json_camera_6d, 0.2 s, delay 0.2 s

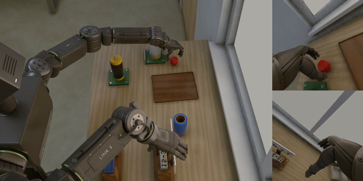R 90 174 957, 7 62 78, 100 0 -9, 81, tips 13 -10 103, 18 89 104, 3 90 105, -11 90 102, -24 88 86. L 191 -170 1630, 7 62 78, -89 39 -23, 54, tips 13 -6 105, 20 -73 105, 5 -73 105, -8 -34 55, -18 -33 50. Base. Camera 1239, -7 -62 -78
{"right": {"position": [0.090, 0.174, 0.957], "rotation": [0.055, -0.786, 0.616, 0.996, 0.001, -0.088], "gripper": 0.081, "thumb": [0.013, -0.010, 0.103], "index": [0.018, 0.089, 0.104], "middle": [0.003, 0.090, 0.105], "ring": [-0.011, 0.090, 0.102], "little": [-0.024, 0.088, 0.086]}, "left": {"position": [0.191, -0.170, 1.630], "rotation": [0.447, 0.682, -0.579, -0.891, 0.393, -0.226], "gripper": 0.054, "thumb": [0.013, -0.006, 0.105], "index": [0.020, -0.073, 0.105], "middle": [0.005, -0.073, 0.105], "ring": [-0.008, -0.034, 0.055], "little": [-0.018, -0.033, 0.050]}, "base": [0.000, 0.000, 0.000]}

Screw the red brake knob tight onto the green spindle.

{"right": {"position": [0.090, 0.174, 0.957], "rotation": [0.055, -0.786, 0.616, 0.996, 0.001, -0.088], "gripper": 0.081, "thumb": [0.013, -0.010, 0.103], "index": [0.018, 0.089, 0.104], "middle": [0.003, 0.090, 0.105], "ring": [-0.011, 0.090, 0.102], "little": [-0.024, 0.088, 0.086]}, "left": {"position": [0.192, -0.156, 1.648], "rotation": [0.448, 0.682, -0.579, -0.891, 0.393, -0.227], "gripper": 0.042, "thumb": [0.013, -0.012, 0.105], "index": [0.020, -0.064, 0.105], "middle": [0.005, -0.065, 0.105], "ring": [-0.008, -0.034, 0.055], "little": [-0.018, -0.033, 0.049]}, "base": [0.000, 0.000, 0.000]}
